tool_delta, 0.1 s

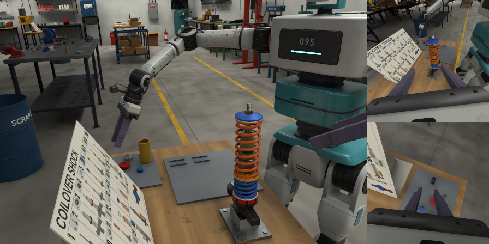R -278 474 1014, -41 89 -19, -44 -1 90, 41. L 278 246 522, -55 57 61, 74 0 67, 88. Base. Camera 1357, -2 37 93, 100 4 0

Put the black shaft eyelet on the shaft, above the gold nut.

R504523537500516502500 L499500500 B500500500
